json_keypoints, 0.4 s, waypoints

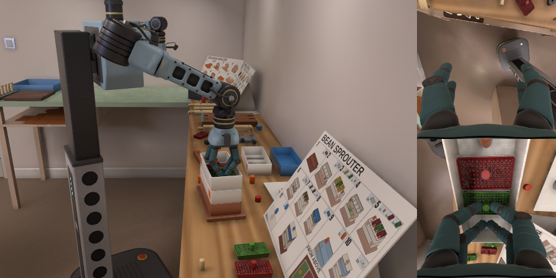R 191 -538 130, 0 0 -100, 95 -32 0, 10, tips 19 -14 131, 19 13 132, -19 8 130, -19 -7 131. L 342 309 302, 0 0 -100, -34 -94 0, 112, tips 19 66 131, 19 -66 131, -19 -66 131, -19 66 131. Base. Camera -303 -1323 543, 47 82 -32, 87 -49 1
{"right": {"points": [191.1, -538.2, 250.1, 176.3, -533.1, 130.2, 205.2, -542.8, 130.1], "thumb": [18.8, -13.5, 131.3], "index": [18.6, 13.1, 131.8], "middle": [-18.6, 7.6, 130.5], "ring": [-18.6, -7.2, 130.7]}, "left": {"points": [341.6, 308.3, 422.2, 319.6, 246.7, 301.9, 364.4, 370.5, 302.4], "thumb": [18.6, 66.1, 131.0], "index": [18.6, -66.1, 131.0], "middle": [-18.6, -66.1, 131.0], "ring": [-18.6, 66.1, 131.0]}, "base": [0.0, 0.0, 0.000]}

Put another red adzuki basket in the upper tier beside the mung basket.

{"right": {"points": [191.2, -537.9, 258.8, 170.5, -530.9, 138.9, 211.3, -544.5, 138.7], "thumb": [18.8, -19.0, 130.7], "index": [18.6, 20.1, 130.8], "middle": [-18.6, 18.1, 130.5], "ring": [-18.6, -18.6, 130.7]}, "left": {"points": [341.7, 308.1, 422.2, 319.8, 246.5, 302.0, 364.6, 370.3, 302.4], "index": [18.6, -66.2, 131.0], "middle": [-18.6, -66.2, 131.0]}, "base": [0.0, 0.1, 0.000]}
